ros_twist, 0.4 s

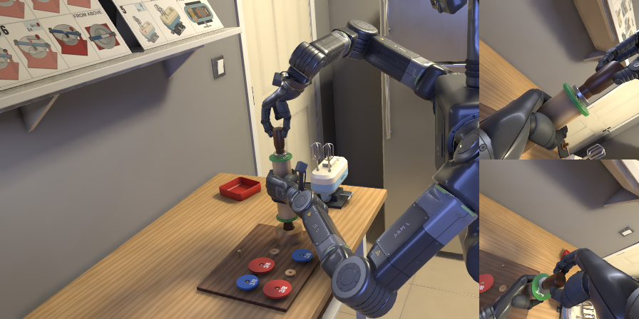R 471 -132 349, -1 1 -100, 89 -45 -1, 23, tips 15 28 124, 24 66 125, 6 66 125, -10 41 58, -21 41 53. L 469 -168 217, -5 -100 0, -100 5 0, 5, tips 15 -31 122, 21 -57 123, 5 -46 120, -12 -52 120, -28 -85 110. Base. Camera 196 1092 751, 29 -89 -35, -96 -26 -12

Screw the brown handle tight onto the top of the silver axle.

right_twist: {linear: {x: 0.001, y: 0.001, z: 0.000}, angular: {x: -0.02, y: 0.00, z: -2.24}}
right_gripper: {position: 0.008}
right_thumb: {thumb_x: 0.000, thumb_y: 0.000, thumb_z: 0.000}
right_index: {index_x: 0.000, index_y: 0.000, index_z: 0.000}
right_middle: {middle_x: 0.000, middle_y: 0.000, middle_z: 0.000}
right_ring: {ring_x: -0.002, ring_y: 0.005, ring_z: -0.006}
right_little: {little_x: -0.001, little_y: 0.002, little_z: -0.004}
left_twist: {linear: {x: 0.000, y: 0.003, z: 0.000}, angular: {x: 0.00, y: 0.00, z: 0.00}}
left_gripper: {position: 0.000}
left_thumb: {thumb_x: -0.002, thumb_y: 0.002, thumb_z: 0.002}
left_index: {index_x: -0.001, index_y: 0.001, index_z: 0.001}
left_middle: {middle_x: 0.000, middle_y: 0.004, middle_z: -0.001}
left_ring: {ring_x: 0.000, ring_y: 0.000, ring_z: 0.000}
left_little: {little_x: 0.002, little_y: 0.003, little_z: 0.000}
cmd_vel: {linear: {x: 0.000, y: 0.000}, angular: {z: 0.000}}
